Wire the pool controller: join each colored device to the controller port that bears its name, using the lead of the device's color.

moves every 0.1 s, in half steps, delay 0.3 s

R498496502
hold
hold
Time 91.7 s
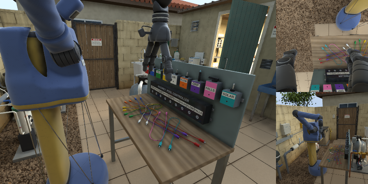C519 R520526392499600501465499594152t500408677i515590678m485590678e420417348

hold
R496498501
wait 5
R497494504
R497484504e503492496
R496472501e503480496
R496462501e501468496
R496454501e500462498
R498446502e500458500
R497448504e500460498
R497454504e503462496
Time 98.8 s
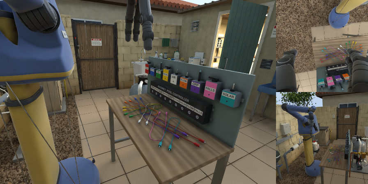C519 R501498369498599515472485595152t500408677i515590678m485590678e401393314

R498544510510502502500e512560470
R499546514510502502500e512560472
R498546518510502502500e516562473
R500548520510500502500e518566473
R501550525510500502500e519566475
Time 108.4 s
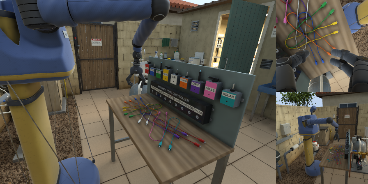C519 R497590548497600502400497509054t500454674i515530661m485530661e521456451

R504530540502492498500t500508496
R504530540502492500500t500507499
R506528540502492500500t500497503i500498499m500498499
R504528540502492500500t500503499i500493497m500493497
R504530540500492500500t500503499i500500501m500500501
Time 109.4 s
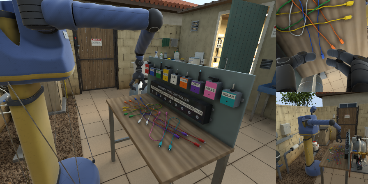C519 R500606568495600503400495494029t500473658i515524660m485524660e518469471

R516534530502494498500
R519536526
R520536524500496500500
R520534520
R517530516500498498500
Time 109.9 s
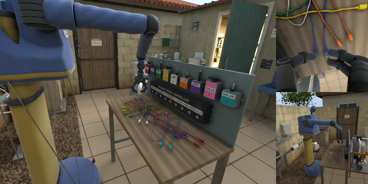C519 R504616577494600504401495487030t500473658i515526660m485526660e515476480

R516522511502498498500
R511514506
R505508503
hold
hold
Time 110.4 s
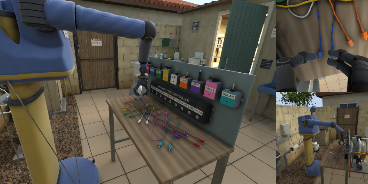C519 R509625582493600504401494484030t500473658i515526660m485526660e512481484

hold
R498500502
R498506502
R496510501
R496510501
R497508504
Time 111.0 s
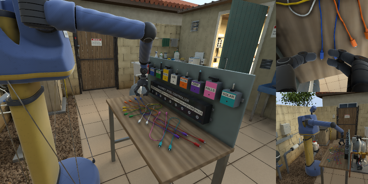C519 R510626582494600505401494484030t500473658i515526660m485526660e512482484

R497508504500498498500
R496508501
R496510501
R498510502
R498510502
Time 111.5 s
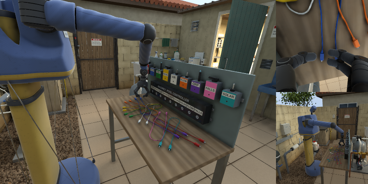C519 R510629582494600505401495484030t500473658i515526660m485526660e512484485

R498510502
R496510501
R498508502498498500500
R498508502
R498508502
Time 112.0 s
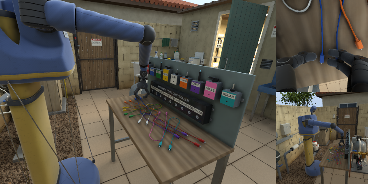C519 R509632583494600505402495483030t500473658i515526660m485526660e511487486

R498508500
R498508502e495506505
R498510502e495508505
R498498502e497506504
R498496500
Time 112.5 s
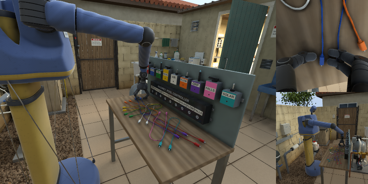C519 R509635583494600504402495483030t500473658i515526660m485526660e510488487

R498498500
hold
hold
hold
R498498502498500498500t500501500i500498500m500499500
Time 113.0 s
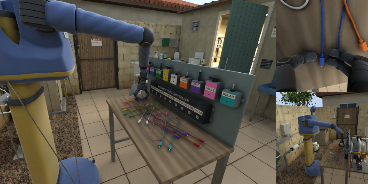C519 R509635583494600504402495483030t500473658i515526660m485526660e510489487

R497498505495498497500t500505500i500495500m500495500
R496500507495498497500
R495500507495498495500t500504500i500495500m500495500
R495502503t500503500i500495500m500496500
R496504501499500494500i500495500m500496501
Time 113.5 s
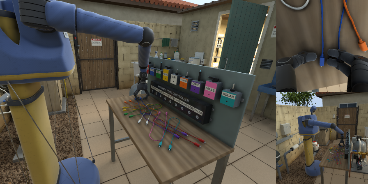C519 R509635583495600501402495482023t500476658i515522660m485522660e509488490

R496504499499500494500t500503500i500495500m500496501
R496506499499500494500t500503500i500495500m500497501
Rt500504500i500495500m500496501
Rt500504500i500495500m500496500
Rt500499500i500495500m500501500
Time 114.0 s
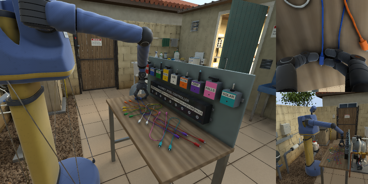C519 R509636584499600500402499482012t500480659i515515660m485515660e508488492

Ri500495500
Ri500495500
R498500500i500495500
Rt500505499i500498499m500497499
Rt500513494i500492495m500491496
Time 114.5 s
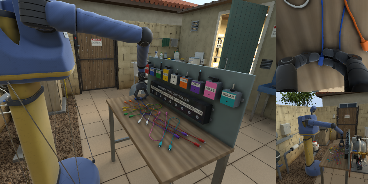C519 R509636584500600500402500482009t500481658i515510660m485515660e508488493

Rt500519489i500487491m500485492
Rt500520488i500484490m500483491
R496498499
R493490496
R485478493500502498500t500517490i500485491m500484492
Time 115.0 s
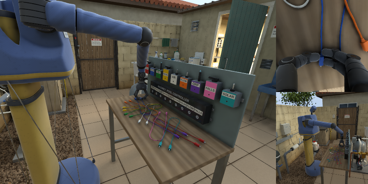C519 R509636584500600500402500482004t500484657i515508659m485514659e508488492

R473456482500508498500t500514492i500487493m500487493
R466442467500514500500t500513493i500488494m500488494
R480436445500526502500t500514492i500487493m500487493
R503440423500540502500t500517490i500485491m500485492e533470415
R526456411500550502500t500518489i500484490m500483491e533484407
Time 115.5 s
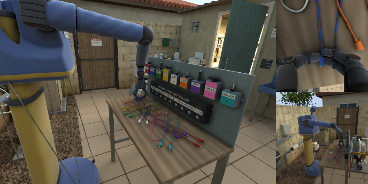C519 R505630581501600501401501486004t500484657i515508660m485514660e511483486

R543472407500554502500t500519488i500483489m500483490e530496402
R551480408500554502500e525502395
R555476409500552500500e520498400
R553478407500552500500e516498401
R551478406500552500500e512500400
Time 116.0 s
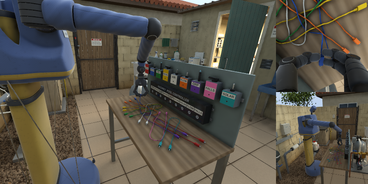C519 R511618559501600501403500526003t500485657i515508660m485514660e520478460

R551476406500552500500e508496400
R553478409500552500500
R559482418500552500500
R565488431498548500500
R565496462498536500500
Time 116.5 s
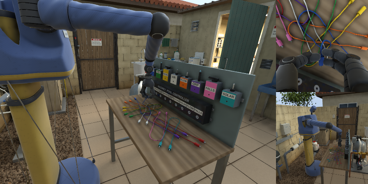C519 R528612531501600502431500572003t500485657i515508660m485514660e523476432

R559502491500524500500e500508502
R544506507500512500500t500518489i500484490m500484491
R525504509498504498500t500515492i500487492m500486493
R509500508t500514493i500487493m500487494
hold
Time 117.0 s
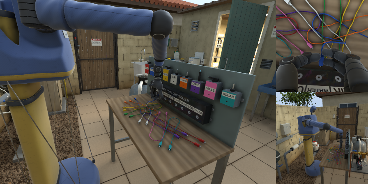C519 R543612522501600501455499589003t500485657i515508660m485514660e523478425

Rt500514492m500487493
hold
hold
hold
hold
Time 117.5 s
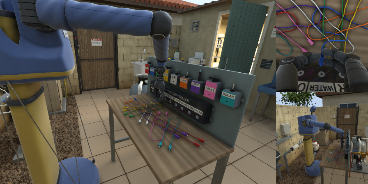C519 R546612523502600501456500590004t500485658i515508661m485514661e523478426

R497496504
hold
hold
R498498500
hold
R502498502
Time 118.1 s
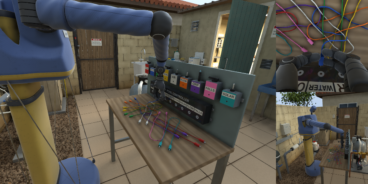C519 R546612524502600501455500590004t500484658i515508661m485514661e523478427

R505498507500500502500
R510498510
R518498514500498502500
R520498514500498502500
R516498511
R513498509500498500500
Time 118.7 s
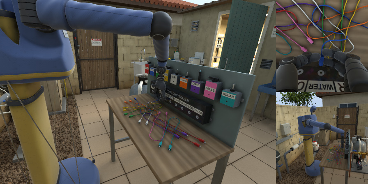C519 R548612525501600501455500589004t500484658i515508661m485514661e523479429

R511496506
R511496506
R509496506
R507498505t500516490i500485491m500485491
Rt500518489i500484490m500483491
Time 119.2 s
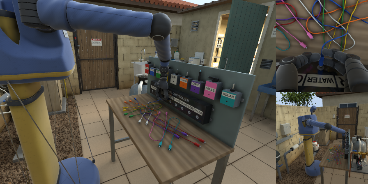C519 R552613527500600501454499589004t500485658i515508661m485514661e523479433

R504496503t500520487i500482488m500482489
hold
hold
hold
hold
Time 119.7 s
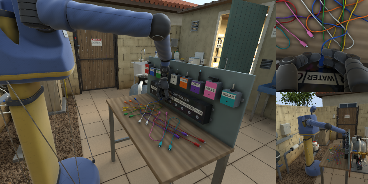C519 R553613528500600501454499589003t500485658i515508660m485514661e523479433

hold
R507496505501500496500
R513494509501500494500
R516494509503502495500
R516494509
R516494509
R516494509500500498500
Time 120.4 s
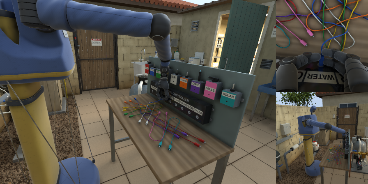C519 R554613528502600501454500589003t500485658i515508660m485514661e523479433

hold
hold
R511496506t500517489i500486491m500484491e501496506
R507496504t500506495i500498496m500495495e501496504
R502496502500500500500t500493501i500512499m500507498e500502500
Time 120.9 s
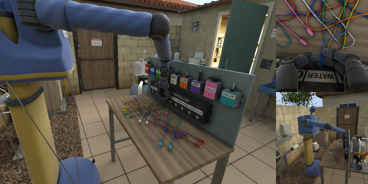C519 R554612528503600502454500589003t500485658i515508660m485514661e523479433

R498496502500500502500t500488501i500516500m500511499e500502502
R496496501t500487502i500518502m500512500
R494492501t500492501i500510502m500510501
R491478496500504500500t500498500i500504501m500507501
R487464483500510500500m500502500
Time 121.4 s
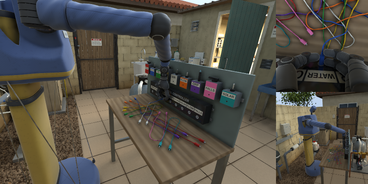C519 R555613529502600502454499589021t500477658i515519659m485521659e523478433

R487458451502522500500i500499500m500498500
R491460415502536502500e496490409
R498480387502546502500e489496392
R505502381502550502500e483512391
R508516377502548502500e477520389
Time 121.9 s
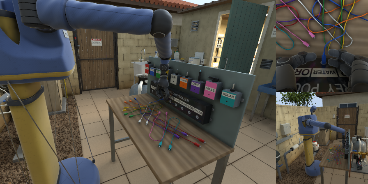C519 R553605518503600502469499595031t500473659i515526660m485527660e523475419

R510518378502548502500e476520397
R512516378502546502500e470514396
R511518376502546502500e467518402
R511516376502546500500e462518403
R511516376502546500500e458516404
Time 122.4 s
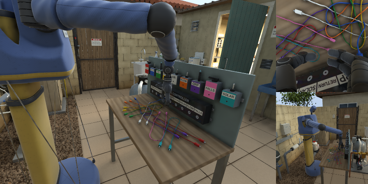C519 R556608485502600504514496599030t500473659i515525660m485526660e517478389

R512516378502544500500e456518412
R512516380502546500500e454516415
R509524382502546498500e456512424
R507532391502544498500
R506544420500534498500
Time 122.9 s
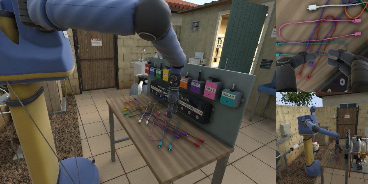C519 R560614451503600505554494584030t500473659i515525660m485526660e505481363

R502554451500524500500
R502544482500514500500
R499526494500506498500
R498510502500502498500
hold
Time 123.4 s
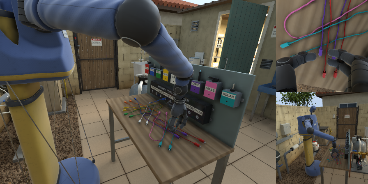C519 R562626433504600505575494565030t500473659i515525660m485526660e498487354

R498496502
hold
R498498502t500504500i500496500m500496500
R500506502498502500500i500495500m500495500
R500514502t500504500i500495500m500495500
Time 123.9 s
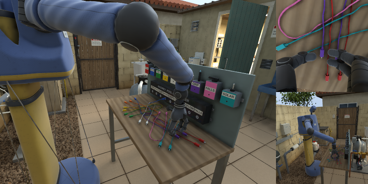C519 R562628432505600505576493564030t500473659i515525660m485526660e498488353

R500526502498502500500t500503500i500495500m500495500
R500532500t500503500i500495500m500495500
R498526502t500503500i500495500m500495500e506514513
R498514500500502498500t500504500i500495500m500495500e503506507
R498504502498502500500t500504500i500495500m500495500
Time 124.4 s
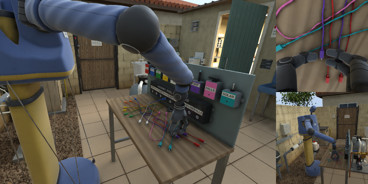C519 R563634433505600504577494564018t500478659i515518660m485519660e499491356

R498500502498500502500t500504500i500495500m500495500
R500498502497500504500t500500499i500499500m500499500
R498500502497500504500t500506497i500494497m500495498
Rt500512493i500490494m500491495
Rt500515491i500487492m500488493
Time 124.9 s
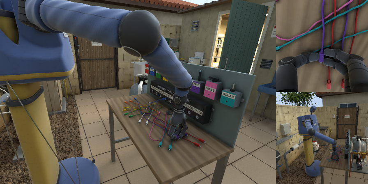C519 R563636433504600503578495563010t500481659i515514661m485514660e500491358

Rt500514492i500487493m500488494
hold
hold
R496486501
R492474500500504500500t500514493
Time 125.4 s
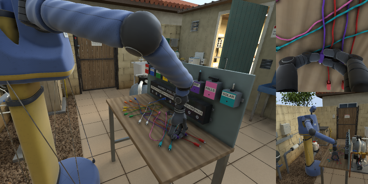C519 R563636433503600502578496563006t500484658i515512660m485512659e501492359

R476458497500516500500
R452448497498526502500
R428452492498538502500
R408466490500546502500e467494453
R398480488500550502500e465496452
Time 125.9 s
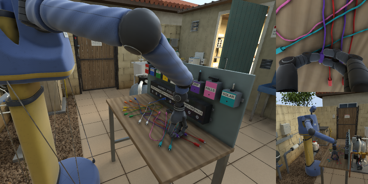C519 R560630432503600502582496557006t500484658i515512660m485512659e498489354

R396488489499552504500e466500456
R398496490499554504500e467506461
R402502493499554504500e468512465
R405514493502554502500e469514469
R411526495502550502500e474516476
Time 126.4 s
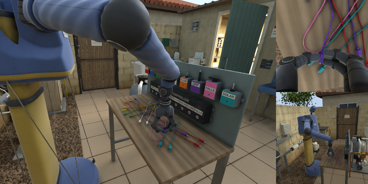C519 R535624428502600499599498516006t500484658i515512660m485512659e489488341

R434536495502540502500
R458542498500528502500
R480536500500516502500
R492522500
R496508499
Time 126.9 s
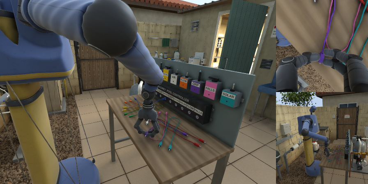C519 R514630426501600500596499472006t500484658i515512660m485512659e483492336

hold
R498496502
hold
Rt500514492i500487493
Rt500508495i500493496m500494497
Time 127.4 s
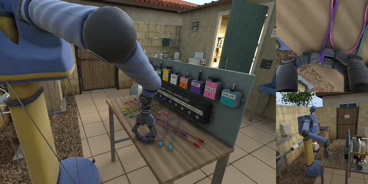C519 R512635426500600499595500468006t500484658i515512660m485512659e483494336

Rt500498499i500504499m500505500
Rt500490501i500512500m500512500
Rt500489501i500513500m500513500
Rt500490501i500511500
Rt500496500i500505500
Ri500501500
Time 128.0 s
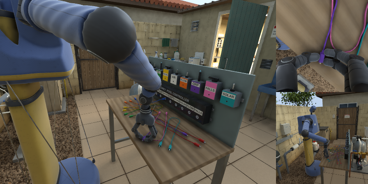C519 R512635426500600500595500468018t500479658i515519660m485519659e483494337

Rt500501500
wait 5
R498496502
R498488502
R498478502
R496466501500502500500
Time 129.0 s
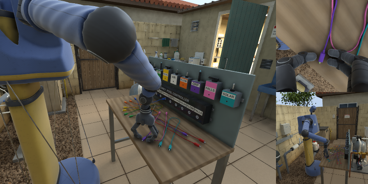C519 R512635426500600499595500468030t500473658i515526660m485526660e483494337

R496460501
R498466502e486504487
R498476502e484518489
hold
hold
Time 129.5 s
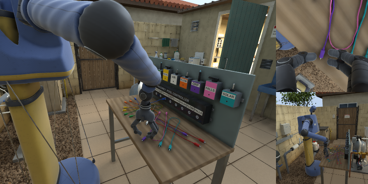C519 R512627426500600500595500467030t500473658i515526660m485526660e481492334

R500496502
hold
hold
hold
hold
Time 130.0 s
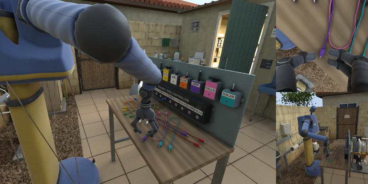C519 R512626426500600500595500467030t500473658i515526660m485526660e480494333

R498496500
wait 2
R498498502
hold
R496492501e491510494
R494480499e478522486
R491472496e469530480
R504466491498500498500e471528482
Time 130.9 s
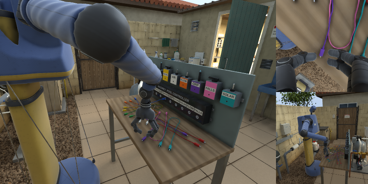C519 R512625426500600500595500467030t500473658i515526660m485526660e480494333

R538456481497504493500e482506486
R573458472498506491500
R602474467496508491500
R600502471496508491500
R567536481
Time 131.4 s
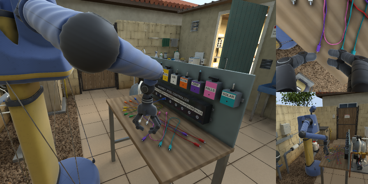C519 R520617422503600499594496465030t500473658i515526660m485526660e474498329

R531554490497502495500
R509546498
R500526502
R496510501
R496502499500500498500
